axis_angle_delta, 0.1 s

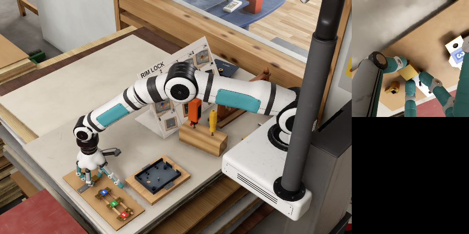R 615 404 26, 0 0 -100, -2 100 0, 30, tips 0 -23 147, 113 -37 129, 13 19 147, -14 19 147, -113 -37 129. Base. Camera -429 1007 1303, 54 -54 -64, -71 -71 0

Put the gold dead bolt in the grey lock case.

position: 0.0 0.0 0.0; gripper: 2.4; thumb: 0.0 -0.1 0.0; index: 0.1 0.1 0.0; middle: -0.3 -0.4 0.0; ring: 0.3 -0.4 0.0; little: -0.1 0.1 0.0
base: 0.0 0.0 0.0
